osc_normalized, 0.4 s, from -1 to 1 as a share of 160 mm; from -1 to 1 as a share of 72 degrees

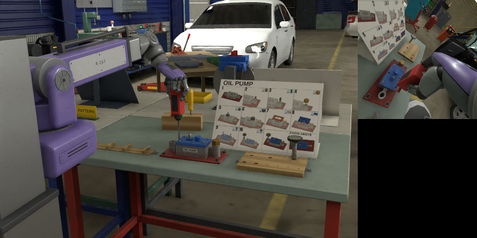R 582 -193 245, 3 0 -100, -13 -99 -1, 36, tips 19 18 122, 23 69 123, 6 69 122, -8 29 64, -17 31 56. Base. Camera -799 -708 563, 90 34 -27, 34 -94 -3

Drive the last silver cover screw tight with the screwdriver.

[0.009, -0.011, 0.011, -0.001, -0.003, 0.221, 0.61, 0.007, 0.002, 0.009, -0.002, -0.007, -0.004, -0.001, 0.006, 0.008, 0.000, 0.000, 0.000, 0.000, 0.000, 0.000, 0.000, 0.000, 0.000]
